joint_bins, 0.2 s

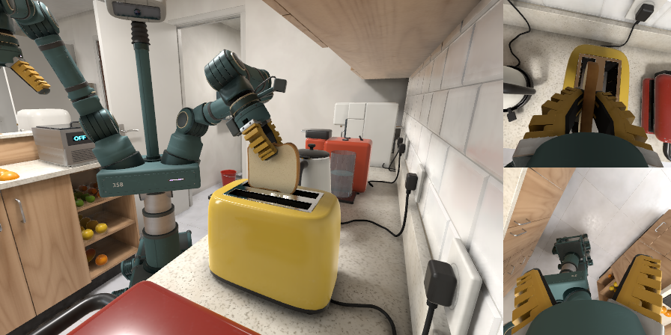R joints -13 5 -7 100 -20 78 10, 460 -244 391, 0 0 -100, 0 -100 0, 87. L joints 35 56 70 79 77 -86 81, 706 298 274, 40 40 -82, 71 -71 0, 9. Torso joints 185. Camera 1177 112 377, -92 28 -26, 29 96 0

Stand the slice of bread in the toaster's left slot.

128 128 128 128 128 128 128 254 130 131 125 132 125 132 133 24 128
